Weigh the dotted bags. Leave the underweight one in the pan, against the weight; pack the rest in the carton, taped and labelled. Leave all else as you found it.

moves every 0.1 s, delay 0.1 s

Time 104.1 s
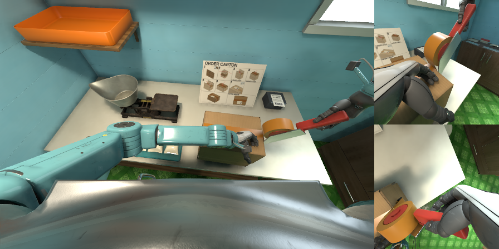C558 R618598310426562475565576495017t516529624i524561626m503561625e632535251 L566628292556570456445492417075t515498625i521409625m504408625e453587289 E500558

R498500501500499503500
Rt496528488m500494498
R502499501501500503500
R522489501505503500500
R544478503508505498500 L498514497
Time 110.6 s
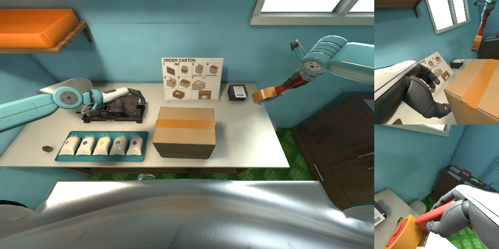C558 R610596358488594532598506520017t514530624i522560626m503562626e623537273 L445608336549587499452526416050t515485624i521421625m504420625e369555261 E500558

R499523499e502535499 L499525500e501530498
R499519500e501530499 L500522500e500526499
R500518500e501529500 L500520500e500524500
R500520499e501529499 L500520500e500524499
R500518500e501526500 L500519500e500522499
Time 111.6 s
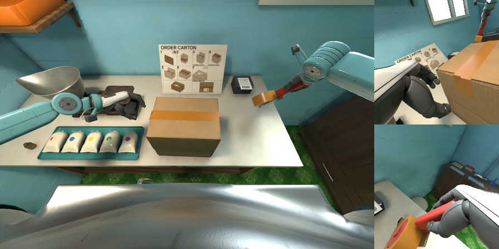C558 R610598354488594532598506520016t514530624i522560626m503562626e624548268 L445609332549587499452526416050t515485624i521421625m504420625e369559255 E500558

R500518500e500531500 L500519499e500524499
R500515499e500530500 L500516499e499522499
R500509499e500526500 L500510500e499518499
R500502499e499517500 Le499511498
L499500499
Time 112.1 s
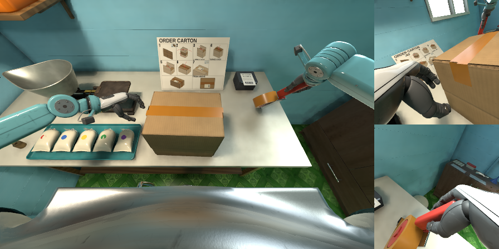C558 R610596351488594532598506520017t514530624i522560626m503562626e624553265 L445607329549587499452526416050t515485624i521421625m504420625e368561252 E500559

hold
hold
hold
hold
Re498509499
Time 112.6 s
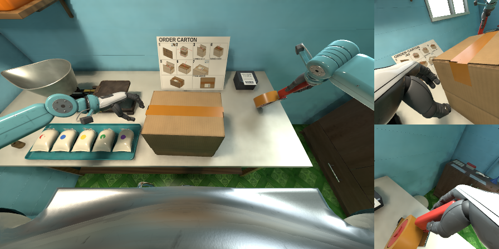C558 R610595351488594532598506520017t514530624i522560626m503562626e624554265 L445607329549587499452526416050t515485624i521421625m504420625e368561251 E500558

Re495518500
Re493522500
R500499500e492523500
Re490523501 L500500500
Rt504527490i498479491e488524501
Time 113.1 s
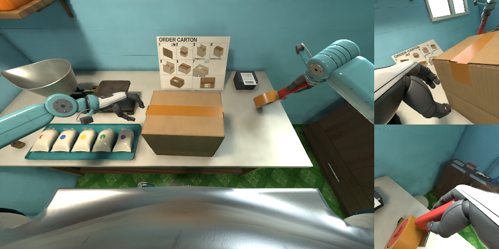C558 R610595351488594532598506520017t514530624i522560626m503562626e621563265 L445607329549587499452526416050t515485624i521421625m504420625e368561251 E500558

Re486525502
Re483526503
Re481526504
Re479525504
Re477524505
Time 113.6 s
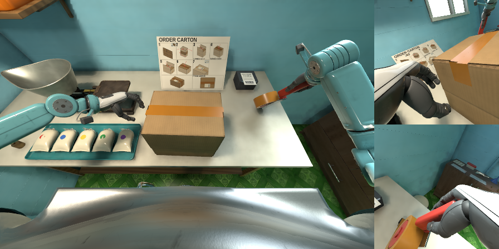C558 R610595351488594532598506520016t513530624i521560626m503562626e613577266 L445607329549587499452526416050t515485624i521421625m504420625e368561252 E500558

Re475523506
Re473521507
Re472519508
Re470517509
R500506499503500500500e475518500
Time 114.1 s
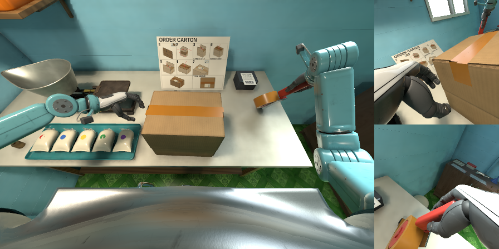C558 R610595351488594532598506520016t513530624i521560626m503562626e599589269 L445607329549587499452526416050t515485624i521421625m504420625e368561252 E500558

R502518496507500500500
R504525491510500501500
R504526484511500502500
R504527478514500502500
R504530473517500503500
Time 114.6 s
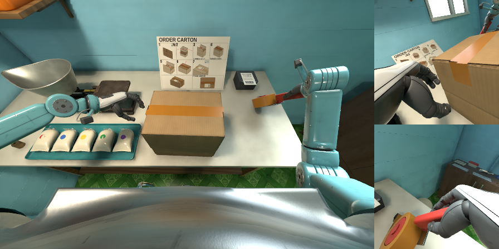C558 R612603349487590542598504521017t512530624i521560626m503562626e592600259 L445607329549587499452526416050t515485624i521421625m504420625e368561252 E500558

R505533470520500504500
R505534469521501504500
R505536471522501505500
R505538474522500505500t510528490i499482492m501490496
R504538478521500504500e477499461
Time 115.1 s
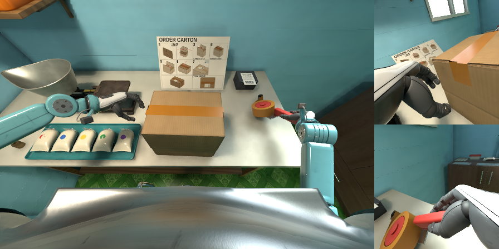C558 R614619334483569570598503521017t509529624i521558625m503563626e581609224 L445607329549587499452526416050t515485624i521421625m504420625e368561252 E500558

R503536483519500503500e481499475
R502531487517500503500e485500488
R501527491514500503500e490502496
R500525493512500503500e494502502
R500525494512500502500t509529490i501480492e496502506
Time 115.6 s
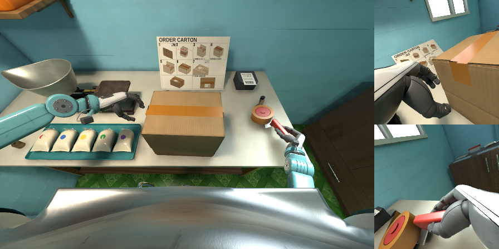C558 R616639325479537591597501522017t511528624i519558625m503562626e572609211 L445607329549587499452526416050t515485624i521421625m504420625e368561252 E500558

R500518495509500502500
R499508498504500501500i499481492
R500502500t504529489i495486494
hold
Rt503529489i496484493m500493497
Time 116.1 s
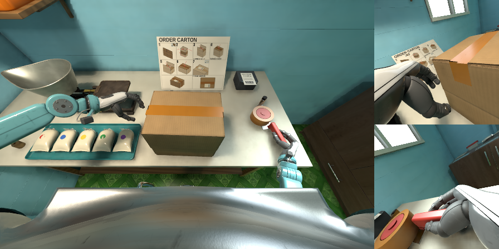C558 R616646323479524595598500522017t516528625i524559626m504560625e571610214 L445607329549587499452526416050t515485624i521421625m504420625e368561252 E500558

hold
Rt502521493i497486495m500494498
Rt500507498i500495498m501498499
Rt500499500i501500500m501500500
Rt500499500i501501500m501501500
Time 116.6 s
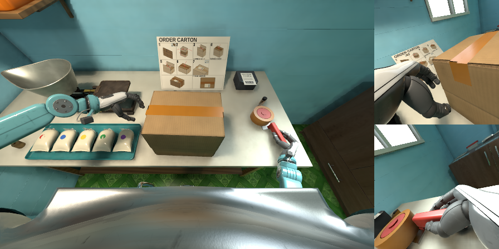C558 R616646323479524595598500522017t516528624i523560626m503561626e571610214 L445607329549587499452526416050t515485624i521421625m504420625e368561252 E500558

Rt500499500i501502500m500502500
Rt500498500i500502500m500503500
Rt500495500i500507500m500506500
Rt500491500i499512500m500511500
Rt500493500i498511500
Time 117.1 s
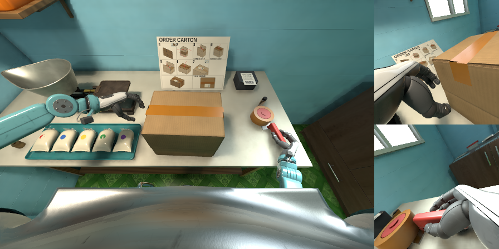C558 R616646323478524595598500522028t516523625i524566626m504566626e571610214 L445607329549587499452526416050t515485624i521421625m504420625e369561252 E500558

Rt500497500
hold
hold
R500499499m501501500
R501493493t500498500i499502500m501503500
R503485487499500500500t500499500i499500500m500501500
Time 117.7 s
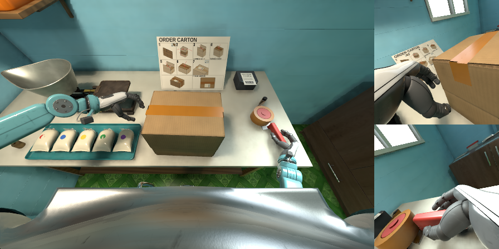C558 R616646322478524595598500522041t516519625i522575626m504574626e571610213 L445607329549587499452526416050t515485624i521421625m504420625e368561252 E500558

R503474488495500499500t500496500i499504500m500504500
R502467493489500498500i500503500
R500468501480500496500
R498472507472499495500i500501499
R496474511467498494500
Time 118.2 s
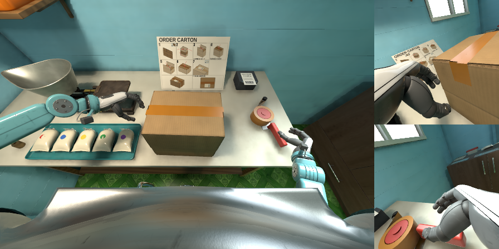C558 R617632319480546586598501522049t515515625i521579626m504579626e574606205 L445607329549587499452526416050t515485624i521421625m504420625e369561252 E500558

R494474512466497492500
R485474512469490491500 L502500500499500499500
R474475510474482490500 L503501500
R464481506485474491500
R458487503496468494500
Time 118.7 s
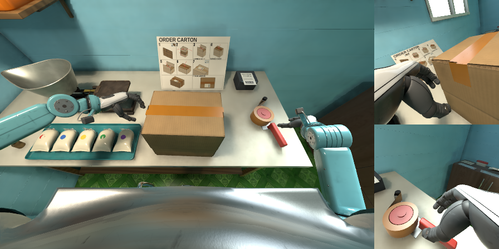C558 R608619323480586547592500540050t516515625i521579625m504579626e596602219 L446607329550587498452526416050t515485624i521421625m504420625e369562252 E500558

R454491502503464496500
R453491502506464498500e524479490
R453491502506464498500
R454492502506464498500
R453492502507464499500
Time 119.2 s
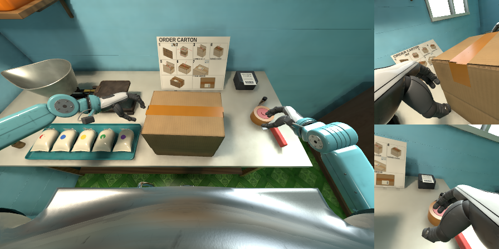C558 R582614324461587532548490587050t516515625i521579625m504579626e609592218 L446607329550587498452526416050t515485624i521421625m504420625e369562252 E500558

R453491503507464499500
R453491503506464498500
R453491503506464498500
R454490503506465499500e510483542
R458490504506468499500e499497540
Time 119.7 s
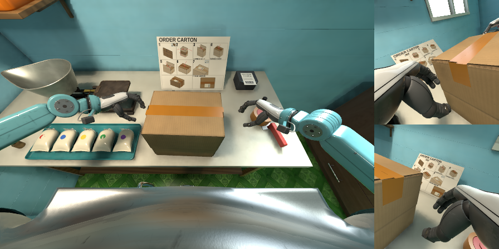C558 R556609324451587510482479596050t516515625i521579625m504579626e622578232 L446607329550587498452526416050t515485624i521421625m504420625e369562252 E500558

R473494503504480500500e496502526
R490498502502492501500e497502510
R499499501
hold
R500501500500501503500 L501500500499500498500
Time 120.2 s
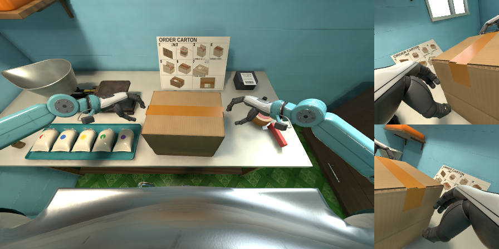C558 R546607324450587502459474587050t516515625i521579625m504579626e621577243 L446607329550587498452526416050t515485624i521421625m504420625e369562252 E500558

R498503498500500513500 L502503498499501487500e504517491
R497505496501500524500 L503505495499501476500
R497506496501500530500e479533476 L503507495499500470500
R497507497501501531500e463547475 L503507496499499469500
R496507496501501531500 L503508495499499469500e534554480
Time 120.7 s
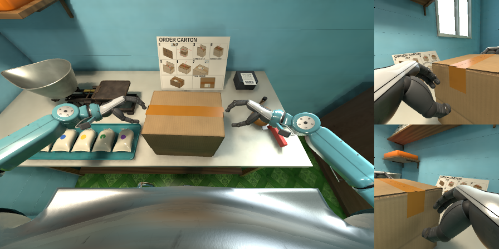C558 R544608323423563503471461587050t516515625i521579625m504579626e618584236 L449608327577564496463539416050t515485624i521421625m504420625e372573247 E500558

R495507495502500531500 L504507495499499469500e545556482
R494507495502500530500 L506508495499500469500e551552487
R492508496501500528500 L507508495499500471500e551542493
R489507497501500524500 L511507495499500476500e546531497
R485504498501500519500 L515505496499500482500e540522499
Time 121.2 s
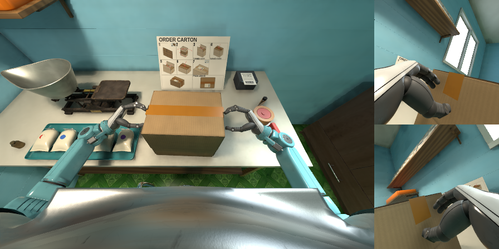C558 R540610320401513505497449586050t516515625i521579625m504579626e592605229 L452610324599513496490551415050t515485624i521421625m504420625e396600238 E500558

R484502499500500510500 L516503498499501490500e528514500
R487499501498500503500 L514499500498501497500e514507498
R493489503489499500500 L508489502489500500500e494498492
R494480503480498500500 L507479504480500501500e477489488
R495479503474499501500 L508478504474499501500e468483490
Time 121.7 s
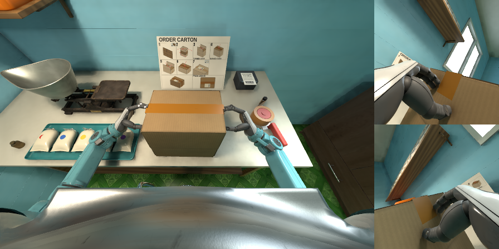C558 R536607321400500505504458591050t515514624i521579625m504579625e586608228 L457608324600500495496542409053t515488624i521421625m504420625e406606237 E500558

R495483504471499502500 L509482504471499501500t500496501e463477496
R496489504470499502500 L509489503470499501500e461472503
R496495503471498501500 L510496503470499501500t500495501i500500501e462467511
R495502503471498501500 L510503502470499500500i500502500e465465517
R494508502470499501500m500500501 L510509501470499501500t501491499i500504500m500502500
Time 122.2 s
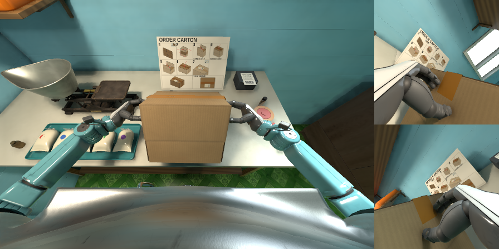C558 R537602325400500504504510599050t515515624i521579625m504579625e609594231 L458602327600500495495489401053t514488625i521421625m504420625e386593237 E500558

R495514501470499501500t500499500 L510515500470499501500t501490499i500505500
R495517500470499501500 L510518500470499501500
R495519499470499502500 L510520499470499501500i500505500m500501500
R496520499470498502500i501501501 L510521498470499502500t501493500i500503500
R496519498469498501500t501499500m500501501 L509521496470500502500t501495500i500501500
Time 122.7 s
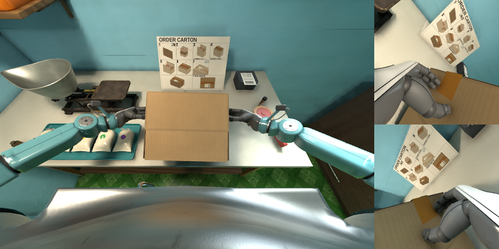C558 R539611326400500504503561579050t514514624i521579625m504579625e623574246 L460610328600499497497439421049t514486624i521422625m504422625e375576250 E500558

R495517497469498501500 L509519496470500502500t501496500m500499500
R495513497470499501500m500500501 L509516496470500502500t501498500
R495509497470498501500t501499500m500499501e495492522 L509512496470500501500i500499500
R495507497470498502500e494494521 L508509495470500501500t501499500
R495505496470499502500i500499500m500498501 L508507494470500501500
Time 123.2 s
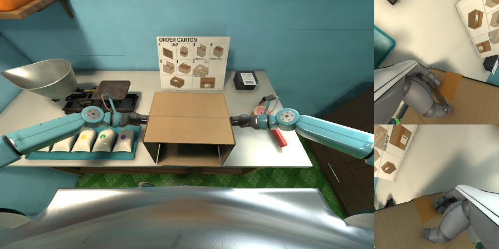C558 R540619326400501503502594534051t515515624i521580626m504581625e623566257 L461619327600499499499406465049t514485624i521422625m504422625e375569261 E500558

R495504496470499502500 L509506494469501501500
R495504496470499502500 L509506493469501501500
R495504495470499502500m500497501 L509506492470500501500e512499520
R495504494470499502500t500500501 L509506491470500500500m500499500
R495505494471499502500i500498499m500497500 L509508491470501500500
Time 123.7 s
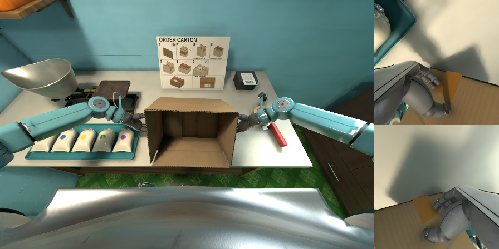C558 R541623323400501502501598479052t516514624i521580626m504580625e619566267 L463622324600500500500402520049t515486624i521422625m504422625e380568270 E500558

R495509494471500502500 L509511491470501500500
R494516493470500502500 L508518491470501500500
R493523493470500501500 L507524491470501501500
R493524494474500501500t499502499 L507525493474501501500
R493523495478500501500i500501500 L507523494478502500500
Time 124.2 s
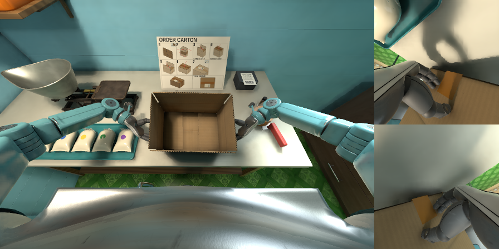C558 R542630320400501501500576435051t516513625i521578625m504579625e609572276 L463630321600500501499424565049t515485624i521422625m504421625e390574278 E500558

R493521496481500501500m500498501 L507522494481502500500
R493519497484500501500t499502500i500501501 L506519494484501500500t499500500
R493512498491501500500i500501501 L506512496490501500500
R493504499497501500500m500501502
R493502500i501504501 Lt501496500
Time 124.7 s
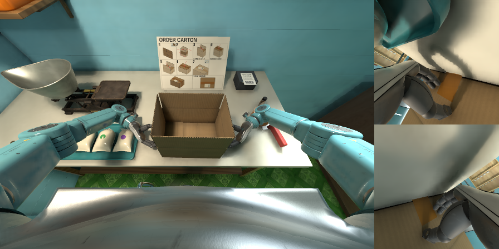C558 R542640318400500500500552414047t514514624i520576625m504576625e594581283 L463640319600499500500449586052t514489624i520424625m504421625e405582284 E500558

Ri501506501m500504502 Lt501494500i501498500m500501500
R494501500m500505502 L505501499t501493500
R498498500501501500500i501507501m500506502 L500497499501501501500i500499500
R504492500503501500500i501507501m500506501 L495490499504501501500
R509480501509501500500t501500500i501503500m500505501e531482490 L490478500510501500500t501495500e469481492
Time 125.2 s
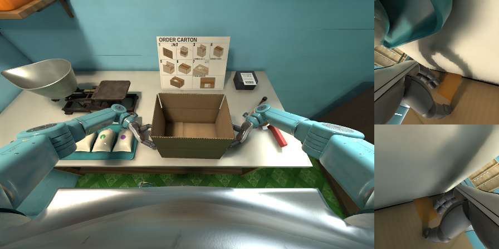C558 R542639318400500500500552415050t514515624i521581626m504580626e594580282 L463639318600500500500448585048t515485624i521423625m504422625e404582284 E500558

R513469500515501500500t501499500i500498499m500500499e542473484 L486467500516500500500t500502500i500498501m500499501
R515466499522501500500m500498499 L484465499523500500500
R516469498528500499500t500499500i499497500 L483468500530500499500
R517471499531500499500 L482471500533500499500
R518472500533499499500 L481472501535501500500t500503500i500498500m500498500
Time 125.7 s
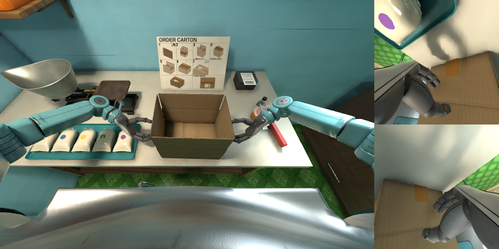C558 R549623318400501501500581441051t515514624i521580625m504580626e614568272 L455623319600499499500418557050t515485624i521421626m504421626e384569275 E500558

R519474500534498497500 L480474501536503502500t500503500i500497500m500497500
R520476500534496495500 L479475501535505505500
R520478500533494492500 L478477501534506508500
R521479500532493490500 L478479501533507510500
R521480500531492488500 L479481501532509513500
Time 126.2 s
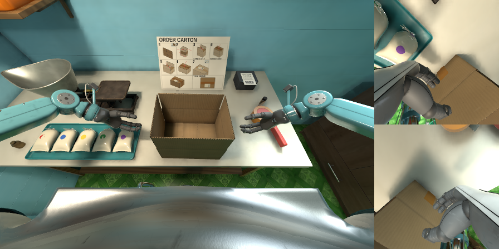C558 R559611318400510498510599494050t515514624i521579626m504580626e628555256 L445610319599509494509400500055t515488624i521418626m504418626e370557259 E500558

R520482499529492486500 L479482501531509515500
R519484501529491484500 L479483501531509516500
R518486502528489483500t500503500i500497500m500497500 L478484500530509517500
R515487505527487484500t500505500i500495500m500495500 L479485499530509517500
R512489509526485484500i500494500m500495500 L481486499528509516500
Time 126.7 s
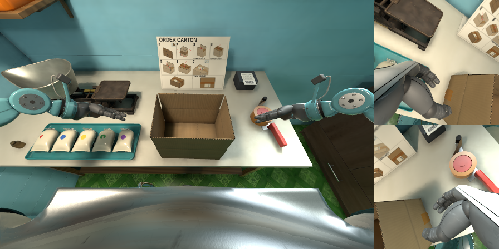C558 R571602318410543494532576556048t515515624i521577626m504578626e633543242 L432601319589545493531429437055t515488624i521418626m504418626e364545246 E500558

R508492513524482484500t500504500i500494500m500494500 L488491500517506510500
R504493516522479485500t500504500i500494500m500494500
R500495520520477486500t500504500i500494500m500494500
R497497523519475486500t500504500i500493500m500494500
R493498525517474485500t500504500i500493500m500494500
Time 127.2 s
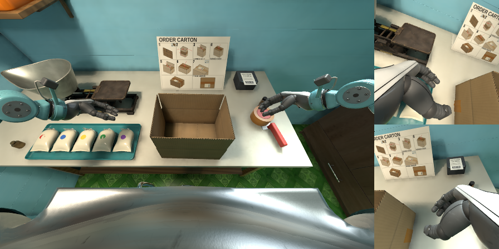C558 R574599326430570487519536591032t515522624i521568626m504569626e633543243 L427599319583556497533448421055t515488624i521418626m504418626e362539239 E500558

R491500526516473485500t500504500i500493500m500494500e491512531
R489500528515472486500t500505500i500493500m500494500
R488500528514472486500t500505500i500493500m500494500
R488501527514472485500t500505500i500493500m500494500
R489501527514472485500t500505500i500493500m500494500
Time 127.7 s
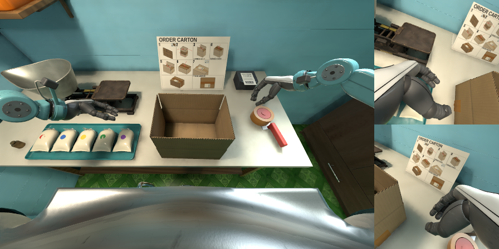C558 R571600339457589481479511597017t516528625i521558626m504561626e627550259 L427599319583556497533447422055t515488624i521418626m504418626e362539239 E500558

R489501527514472485500t500505500i500494499m500494500
R488501527515471486500t500505500m500494500
R488502526515471486500t499505500m500495499
R490502524514474486500t499506500
R494501514508484491500t500506500
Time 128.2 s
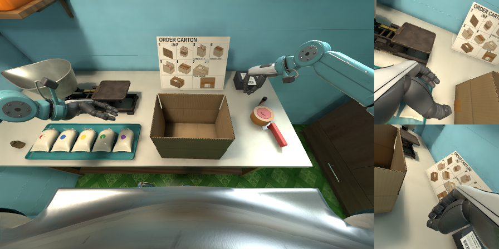C558 R566601354491599493432499574001t515535625i521550625m504552626e617554276 L428599319583556497533447422055t515488624i521418626m504418626e362539239 E500558

Rt500506500
R500500500t500504499i500498500m500499500
R500500500501500500500t501512495i500492497m501496498
Rt502520491i499486494m501494497
Rt502514495i499491496m500496498
